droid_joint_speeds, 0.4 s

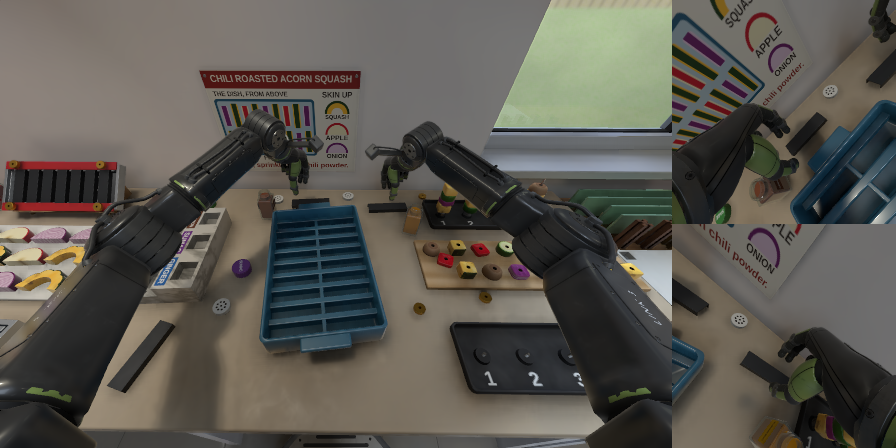R joints 78 23 -68 60 54 -67 30, 691 -159 85, -2 -1 -100, 100 9 -2, 42, tips 15 18 124, 24 75 125, 6 75 125, -10 40 66, -21 39 60. L joints 78 17 -61 59 52 -71 24, 685 105 110, -2 0 -100, -97 22 2, 42, tips 15 -18 125, 24 -75 125, 7 -75 125, -10 -41 66, -21 -38 59. Torso joints 421. Base. Head 0 44. Camera 108 0 514, 72 0 -70, 0 -100 0

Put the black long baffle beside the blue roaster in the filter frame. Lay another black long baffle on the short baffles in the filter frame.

[-0.09, -0.05, 0.00, -0.16, -0.07, 0.13, 0.03, 0.57, 0.000, 0.000, 0.000, 0.000, 0.000, 0.000, 0.000, 0.000, 0.000, 0.000, 0.000, 0.000, 0.000, 0.000, 0.000, 0.03, -0.56, -0.11, -0.94, -0.39, 0.26, 0.46, 0.56, 0.000, 0.000, 0.000, 0.000, 0.000, 0.000, 0.000, 0.000, 0.000, 0.000, 0.000, 0.000, 0.000, 0.000, 0.000, 0.000, 0.000, 0.000, 0.000, 0.00, 0.00]
